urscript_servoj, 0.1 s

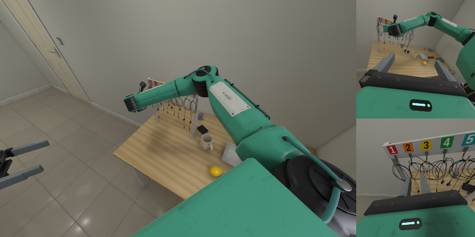R joints 94 17 -115 77 -146 94 117, 797 -216 349, 64 -69 -35, -74 -68 -1, 24. L joints 14 57 -3 121 129 -61 137, 474 230 465, 13 -98 -15, -97 -16 18, 110. Torso joints 768. Base. Head -29 44. Camera 128 -38 783, 63 -35 -69, -48 -88 0
servoj([1.6337, 0.3003, -2.0120, 1.3419, -2.5537, 1.6482, 2.0382]) # right
rq_move(199) # right
servoj([0.2467, 0.9929, -0.0469, 2.1067, 2.2596, -1.0721, 2.3871]) # left
rq_move(0) # left
set_torso([0.768])
set_base([0.000, 0.000, 0.0000])
set_head([-0.5022, 0.7619])

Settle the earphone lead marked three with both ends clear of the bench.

servoj([1.6314, 0.3035, -2.0136, 1.3360, -2.5563, 1.6404, 2.0353]) # right
rq_move(225) # right
set_base([0.000, 0.000, 0.0002])
